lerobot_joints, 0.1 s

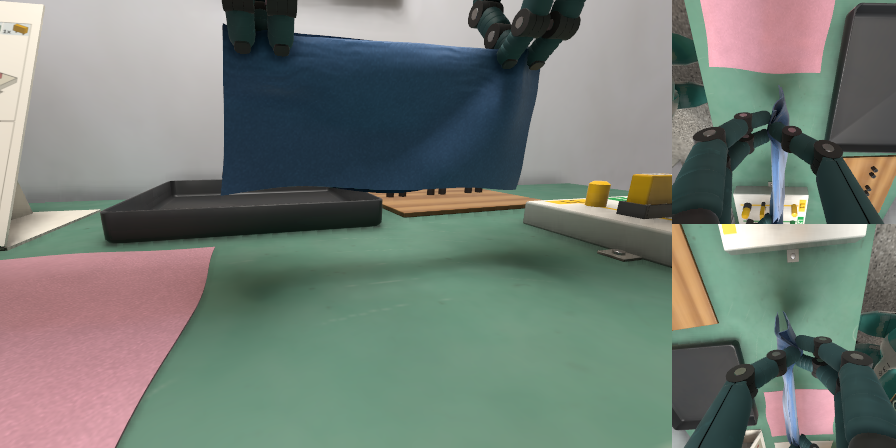R joints 147 87 -90 121 -61 93 66, 412 -220 171, 0 2 -100, -100 4 0, 0, tips 0 9 140, 12 20 145, -12 19 145. L joints 135 40 -67 99 -70 101 91, 418 -32 171, 0 0 -100, 100 -3 0, 0, tips 0 -8 141, 12 -22 145, -12 -21 146. Torso joints 331. Base. Head -14 14. Camera 179 -23 102, 94 -24 -25, -25 -97 0
{"right_j1.pos": 147.0, "right_j2.pos": 87.5, "right_j3.pos": -89.7, "right_j4.pos": 121.2, "right_j5.pos": -60.7, "right_j6.pos": 93.0, "right_j7.pos": 66.4, "right_grip.pos": 0, "right_thumb_x.pos": 0.0, "right_thumb_y.pos": 8.8, "right_thumb_z.pos": 140.0, "right_index_x.pos": 11.5, "right_index_y.pos": 19.6, "right_index_z.pos": 144.8, "right_middle_x.pos": -11.5, "right_middle_y.pos": 18.9, "right_middle_z.pos": 145.1, "left_j1.pos": 135.2, "left_j2.pos": 39.6, "left_j3.pos": -67.0, "left_j4.pos": 98.9, "left_j5.pos": -70.1, "left_j6.pos": 100.5, "left_j7.pos": 90.7, "left_grip.pos": 0, "left_thumb_x.pos": 0.0, "left_thumb_y.pos": -7.6, "left_thumb_z.pos": 140.9, "left_index_x.pos": 11.5, "left_index_y.pos": -22.1, "left_index_z.pos": 145.5, "left_middle_x.pos": -11.5, "left_middle_y.pos": -21.4, "left_middle_z.pos": 145.5, "t1.pos": 331.3, "forward.pos": 0.0, "left.pos": 0.0, "turn_left.pos": 0.0, "pan.pos": -14.2, "tilt.pos": 14.4}

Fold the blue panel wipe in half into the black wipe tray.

{"right_j1.pos": 146.9, "right_j2.pos": 87.2, "right_j3.pos": -89.7, "right_j4.pos": 120.7, "right_j5.pos": -60.8, "right_j6.pos": 93.0, "right_j7.pos": 66.2, "right_grip.pos": 0, "right_thumb_x.pos": 0.0, "right_thumb_y.pos": 30.0, "right_thumb_z.pos": 122.6, "right_index_x.pos": 11.5, "right_index_y.pos": -3.0, "right_index_z.pos": 135.2, "right_middle_x.pos": -11.5, "right_middle_y.pos": -5.6, "right_middle_z.pos": 134.6, "left_j1.pos": 135.2, "left_j2.pos": 39.7, "left_j3.pos": -67.0, "left_j4.pos": 98.7, "left_j5.pos": -70.2, "left_j6.pos": 100.6, "left_j7.pos": 90.4, "left_grip.pos": 0, "left_thumb_x.pos": 0.0, "left_thumb_y.pos": -30.8, "left_thumb_z.pos": 122.0, "left_index_x.pos": 11.5, "left_index_y.pos": 2.5, "left_index_z.pos": 135.7, "left_middle_x.pos": -11.5, "left_middle_y.pos": 4.1, "left_middle_z.pos": 135.1, "t1.pos": 331.3, "forward.pos": 0.0, "left.pos": -0.2, "turn_left.pos": 0.0, "pan.pos": -14.2, "tilt.pos": 14.4}
